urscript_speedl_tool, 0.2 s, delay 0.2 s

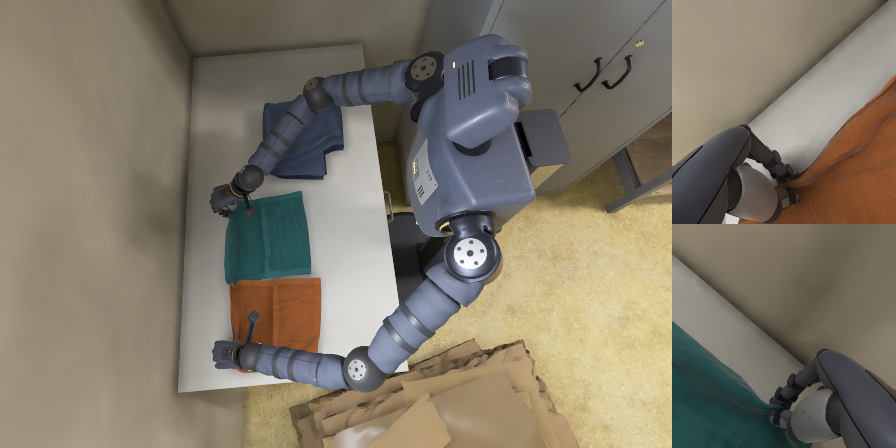R -386 1165 453, -10 99 -3, -98 -11 -18, 0, tips 15 37 125, 22 52 126, 9 52 126, -13 48 122, -28 49 110. L -340 1208 26, -3 100 4, 100 3 -5, 2, tips 16 -35 125, 22 -52 126, 9 -52 126, -13 -47 122, -28 -49 109. Base. Camera 2025, -2 94 33, 100 2 0

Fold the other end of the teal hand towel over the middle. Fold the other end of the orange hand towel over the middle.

speedl(in_tool([0.000, -0.008, -0.003, 0.00, 0.00, 0.00]), a=5) # right
rq_move(255) # right
set_thumb([0.000, 0.000, 0.000]) # right
set_index([0.000, 0.000, 0.000]) # right
set_middle([0.000, 0.000, 0.000]) # right
set_ring([0.000, 0.000, 0.000]) # right
set_little([0.000, 0.000, 0.000]) # right
speedl(in_tool([0.001, 0.005, -0.037, 0.00, 0.00, 0.00]), a=5) # left
rq_move(255) # left
set_thumb([0.000, 0.000, 0.000]) # left
set_index([0.000, 0.000, 0.000]) # left
set_middle([0.000, 0.000, 0.000]) # left
set_ring([0.000, 0.000, 0.000]) # left
set_little([0.000, 0.000, 0.000]) # left
set_base([0.000, 0.000, 0.00])
